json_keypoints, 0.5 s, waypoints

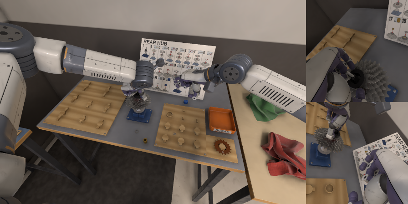R 591 -5 195, 10 18 -98, 49 85 21, 30, tips 16 16 107, 16 79 108, 6 44 75, -10 40 66, -21 39 60. L 590 197 140, 16 -10 -98, -52 -85 0, 27, tips 16 -18 106, 16 -76 108, 6 -44 74, -10 -40 66, -22 -39 60. Base. Head 13 45. Camera 130 17 590, 68 16 -71, 23 -97 0
{"right": {"points": [578.4, -26.6, 312.8, 578.4, -26.7, 190.2, 602.9, 16.2, 200.6], "thumb": [15.8, 15.8, 106.9], "index": [15.8, 78.6, 107.7], "middle": [6.1, 44.0, 74.8], "ring": [-9.7, 40.5, 65.6], "little": [-21.1, 38.8, 59.5]}, "left": {"points": [571.4, 209.1, 257.6, 577.9, 177.0, 139.8, 602.3, 217.1, 139.6], "thumb": [16.4, -17.8, 106.5], "index": [16.1, -75.8, 107.7], "middle": [6.4, -43.7, 73.9], "ring": [-10.1, -40.3, 65.9], "little": [-21.5, -39.0, 59.5]}, "base": [0.0, 0.0, 0.000], "head": [0.229, 0.792]}

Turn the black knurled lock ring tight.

{"right": {"points": [578.2, -26.2, 313.8, 578.2, -26.5, 191.2, 602.9, 16.7, 201.6], "thumb": [15.4, 16.3, 107.0], "index": [15.8, 79.3, 107.7], "middle": [6.1, 43.7, 75.1], "ring": [-9.8, 40.5, 65.4], "little": [-20.9, 39.1, 59.6]}, "left": {"points": [570.8, 209.2, 256.5, 578.6, 180.1, 138.5, 599.6, 215.5, 138.3], "thumb": [17.3, -22.8, 106.4], "index": [17.1, -70.8, 107.7], "middle": [6.4, -43.8, 73.6], "ring": [-10.1, -40.3, 65.1], "little": [-20.7, -39.2, 60.0]}, "base": [-0.6, 0.0, 0.000]}
